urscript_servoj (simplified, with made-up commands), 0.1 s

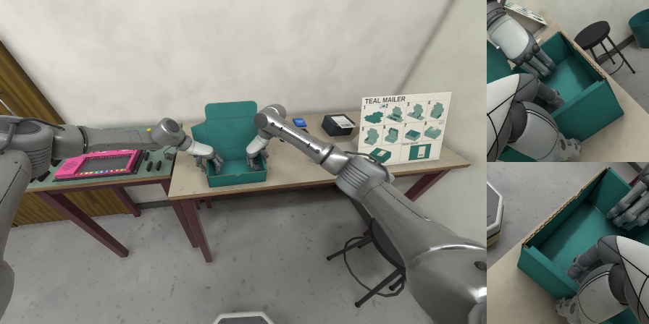R joints 60 28 -46 79 76 -91 -50, 688 -107 880, 5 -31 -95, -20 93 -32, 5, tips 17 42 133, 25 63 133, 7 63 133, -11 60 130. L joints 79 50 -103 74 -31 40 98, 664 119 883, 1 -5 -100, -10 99 -5, 27, tips 17 -40 135, 24 -83 136, 6 -83 135, -11 -81 132. Torso joints 720. Base. Camera 138 -3 1424, 73 -3 -69, -5 -100 0
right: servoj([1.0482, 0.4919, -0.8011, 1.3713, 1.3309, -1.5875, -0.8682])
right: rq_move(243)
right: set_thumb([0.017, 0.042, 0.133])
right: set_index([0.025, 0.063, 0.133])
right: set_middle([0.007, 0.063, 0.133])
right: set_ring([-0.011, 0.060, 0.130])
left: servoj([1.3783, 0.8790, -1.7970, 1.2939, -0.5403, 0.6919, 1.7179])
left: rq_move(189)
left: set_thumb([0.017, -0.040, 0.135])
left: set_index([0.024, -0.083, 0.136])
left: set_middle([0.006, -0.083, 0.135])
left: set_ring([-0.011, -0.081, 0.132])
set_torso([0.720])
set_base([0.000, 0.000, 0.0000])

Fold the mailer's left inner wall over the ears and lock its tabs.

right: servoj([1.0453, 0.4895, -0.8112, 1.3699, 1.3200, -1.5845, -0.8691])
right: rq_move(255)
right: set_thumb([0.010, 0.078, 0.115])
right: set_index([0.023, 0.052, 0.129])
right: set_middle([0.007, 0.058, 0.131])
right: set_ring([-0.011, 0.059, 0.129])
left: servoj([1.3783, 0.8778, -1.7972, 1.2913, -0.5396, 0.6935, 1.7178])
left: rq_move(254)
left: set_thumb([0.019, -0.062, 0.125])
left: set_index([0.023, -0.068, 0.133])
left: set_middle([0.006, -0.075, 0.133])
left: set_ring([-0.011, -0.077, 0.131])
set_base([0.000, 0.000, 0.0001])
